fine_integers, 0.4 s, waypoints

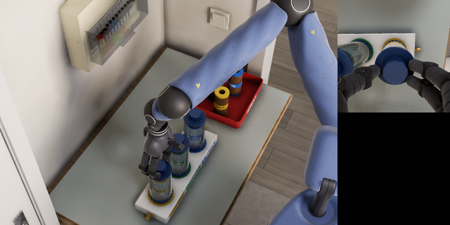R 515 183 1087, 1 0 -100, -40 91 0, 47, tips 0 -35 177, 15 35 178, -15 34 178. Camera -287 648 2472, 54 -34 -77, -55 -84 -1
51485,18278,108700,-6486,30665,5,4711,0,-3544,17689,1517,3478,17822,-1517,3355,17771

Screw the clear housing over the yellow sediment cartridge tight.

51558,18383,108623,-17344,26118,29,4723,0,-3552,17685,1517,3498,17818,-1517,3288,17764
